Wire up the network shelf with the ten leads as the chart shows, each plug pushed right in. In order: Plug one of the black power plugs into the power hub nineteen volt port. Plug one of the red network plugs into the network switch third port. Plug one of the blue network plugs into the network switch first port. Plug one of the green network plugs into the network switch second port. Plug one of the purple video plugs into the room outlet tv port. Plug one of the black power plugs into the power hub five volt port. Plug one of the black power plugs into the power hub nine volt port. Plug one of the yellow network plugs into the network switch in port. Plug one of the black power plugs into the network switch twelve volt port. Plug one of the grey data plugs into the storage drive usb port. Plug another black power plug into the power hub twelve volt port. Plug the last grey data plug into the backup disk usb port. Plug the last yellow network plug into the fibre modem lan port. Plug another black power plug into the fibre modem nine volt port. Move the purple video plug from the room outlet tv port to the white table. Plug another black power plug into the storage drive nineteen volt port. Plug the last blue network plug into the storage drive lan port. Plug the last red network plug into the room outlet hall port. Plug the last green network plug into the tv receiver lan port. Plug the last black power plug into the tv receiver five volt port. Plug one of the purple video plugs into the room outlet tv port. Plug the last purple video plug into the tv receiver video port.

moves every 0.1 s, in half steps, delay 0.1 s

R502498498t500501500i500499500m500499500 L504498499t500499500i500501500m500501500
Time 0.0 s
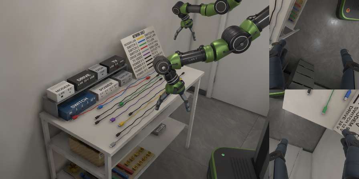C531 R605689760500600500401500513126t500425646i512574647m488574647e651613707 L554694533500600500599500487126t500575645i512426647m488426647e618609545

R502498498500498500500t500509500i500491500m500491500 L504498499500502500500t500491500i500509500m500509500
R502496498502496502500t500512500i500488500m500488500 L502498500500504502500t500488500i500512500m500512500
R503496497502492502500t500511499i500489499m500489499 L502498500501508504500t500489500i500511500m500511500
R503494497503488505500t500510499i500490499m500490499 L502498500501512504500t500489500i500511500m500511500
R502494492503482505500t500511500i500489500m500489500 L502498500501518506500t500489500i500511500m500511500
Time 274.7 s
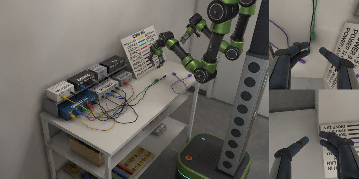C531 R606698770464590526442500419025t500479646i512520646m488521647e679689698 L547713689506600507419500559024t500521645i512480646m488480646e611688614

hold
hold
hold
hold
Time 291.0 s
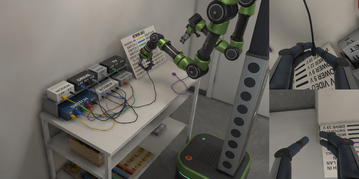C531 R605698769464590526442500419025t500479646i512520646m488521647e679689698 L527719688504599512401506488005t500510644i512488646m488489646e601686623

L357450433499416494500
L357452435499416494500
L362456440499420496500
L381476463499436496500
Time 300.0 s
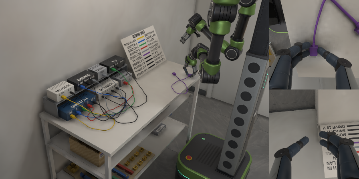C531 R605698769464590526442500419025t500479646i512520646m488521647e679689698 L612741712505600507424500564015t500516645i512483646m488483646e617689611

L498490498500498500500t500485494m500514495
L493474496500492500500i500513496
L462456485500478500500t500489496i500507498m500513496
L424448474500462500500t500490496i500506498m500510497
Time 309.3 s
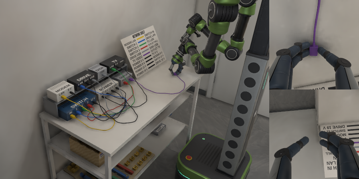C531 R606698769464590526442500419025t500479646i512520646m488521647e679689698 L586741716497600508410501457018t500517646i512482647m488482647e613685633

Lt500487495i500508497m500510497
Lt500482492i500513495m500514495
Lt500483492m500516494
L501502496i500511496m500515495
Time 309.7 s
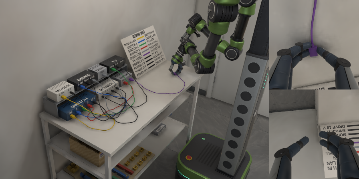C531 R605698769464590526442500419025t500479646i512520646m488521647e679689698 L585741716497600508410501457013t500514645i512485646m488483647e613685633

L501488496
L497470495
L480442489500496500500
L457420482500492500500
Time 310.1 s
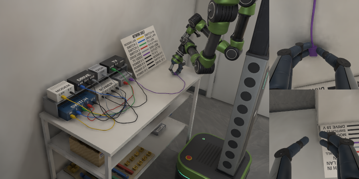C531 R605698769464590526442500419025t500479646i512520646m488521647e679689698 L585739715497600508410500457012t500513644i512486646m488482647e613685633

L417420469502488498500
L381432454502484498500
L355444444502480498500
L342450439502478498500
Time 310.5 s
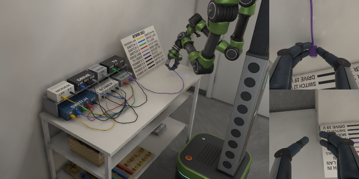C531 R605698769464590526442500419025t500479646i512520646m488521647e679689698 L572728711497600509413502451012t500513644i512486646m488482647e609685632

L338452438500478498500
L338452438500478498500
L338452436500478500500
L338452438502478500500
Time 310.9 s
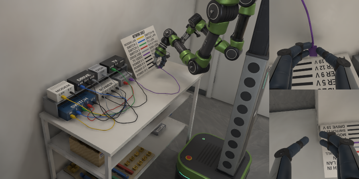C531 R605698769464590526442500419025t500479646i512520646m488521647e679689698 L547720701498600509419504441012t500513644i512486646m488482647e601684633

L338454436502478500500
L338454438502478498500
L338454438502478498500
L341456441502480498500
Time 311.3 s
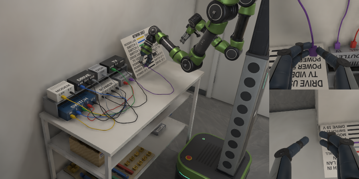C531 R605698769464590526442500419025t500479646i512520646m488521647e679689698 L525714693498599510426505433012t500513644i512486646m488482647e593681635

L361474462500484500500
L388496487500488500500
L423510505
L452514512
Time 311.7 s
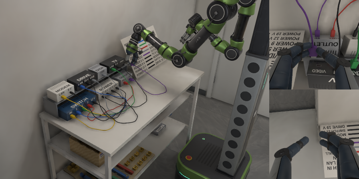C531 R605698769464590526442500419025t500479646i512520646m488521647e679689698 L500710686499599510433507426012t500513644i512486646m488482647e576673640

L475510511
hold
hold
hold
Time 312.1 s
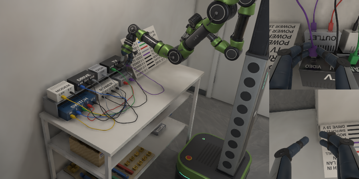C531 R605698769464590526442500419025t500479646i512520646m488521647e679689698 L495712687498599510434506425012t500513644i512486646m488482647e574671641

hold
L502498498502500502500
L498500500503506503500
L494502501505514503500
L491502502505514503500
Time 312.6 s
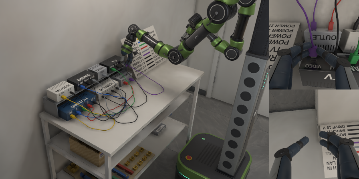C531 R605698769464590526442500419025t500479646i512520646m488521647e679689698 L495712688497599511433506426012t500513644i512486646m488482647e575672641

L491502504
L490500506
L490500508502502500500
L490498508
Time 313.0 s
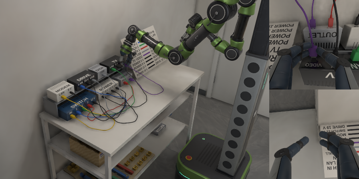C531 R605698769464590526442500419025t500479646i512520646m488521647e679689698 L493713689497599513429507430012t500513644i512486646m488482647e574671641

L488498508
L488498508
L486498509
L483496512
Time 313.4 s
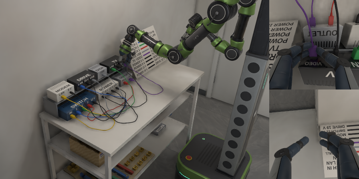C531 R605698769464590526442500419025t500479646i512520646m488521647e679689698 L492713689498599513429508430012t500513644i512486646m488482647e573670641

L480498514
L480498516
L478498515
L478498515
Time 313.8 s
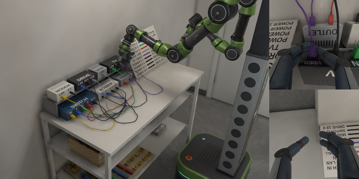C531 R606698769464590526442500419025t500479646i512520646m488521647e679689698 L491712690498599513428508431012t500513644i512486646m488482647e572669642

L478498517
L500500500500500500500
L500500500502500502500
hold
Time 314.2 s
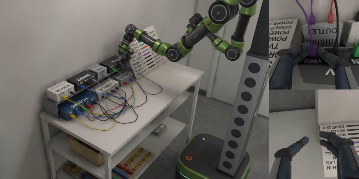C531 R606698768464589526442500419025t500479646i512520646m488521647e679689698 L491712690499599513428508431012t500512644i512486645m488482647e571668643

L500502502
hold
hold
L499500504502498502500t500486494m500516494
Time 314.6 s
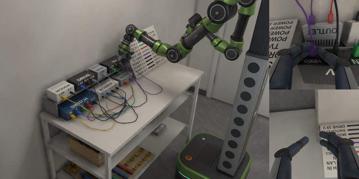C531 R605698769464590526442500419025t500479646i512520646m488521647e679689698 L491712690498599513428508431012t500512644i512486645m488482647e572669642

L500500502t500492497i500506498m500511496
L502500502t500503500i500498500m500503498
L502498500t500510501i500492501m500497499
L505486497t500511501i500491501m500496499
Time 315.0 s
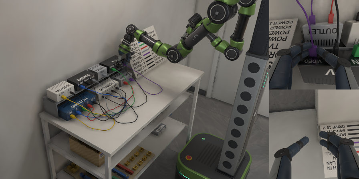C531 R605698769464590526442500419025t500479646i512520646m488521647e679689698 L491712690498599513428508431017t500516644i512485645m488481647e572670642

L515470489502498502500t500509502i500491502m500496500
L540450470503496507500t500503501i500493501
L571438449504492509500t500504500i500494500m500495500
L604440423507488516500t500505500i500495500m500494500
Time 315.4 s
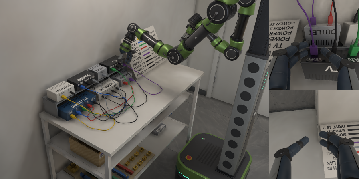C531 R605698769464590526442500419025t500479646i512520646m488521647e679689698 L494708688495599514429507430031t500524646i512475647m488477647e574671641

L626450408508484518500
L640460397510482521500
L645464394510482521500
L639466396510484521500
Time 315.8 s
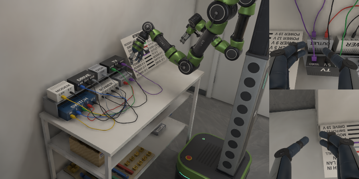C531 R605698769464590526442500419025t500479646i512520646m488521647e679689698 L515699673482597518435502424040t500529646i512472647m488472647e595684626

L626470406508484518500
L599478426505488513500
L569488448504492509500
L540494470
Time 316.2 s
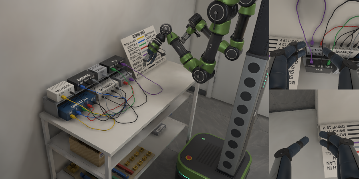C531 R605698769464590526442500419025t500479646i512520646m488521647e679689698 L532695660472594520441500419040t500529646i512472647m488472647e611688612

hold
L508498494500498500500
hold
L502500498
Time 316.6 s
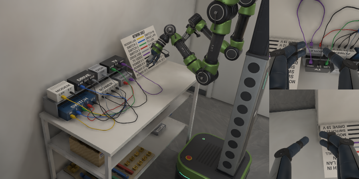C531 R605698769464590526442500419025t500479646i512520646m488521647e679689698 L534695659471593521442500419040t500529646i512472647m488472647e613689610

hold
hold
hold
hold
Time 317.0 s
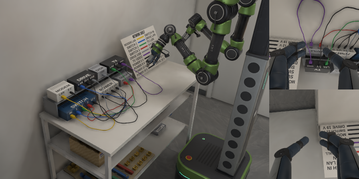C531 R605698769464590526442500419025t500479646i512520646m488521647e679689698 L534695659471593520442500418040t500529646i512472647m488472647e613689610

hold
hold
hold
hold
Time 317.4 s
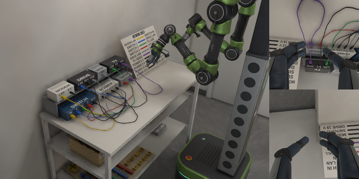C531 R605698769464590526442500419025t500479646i512520646m488521647e679689698 L534695659471593520442500419040t500529646i512472647m488472647e613689610

done
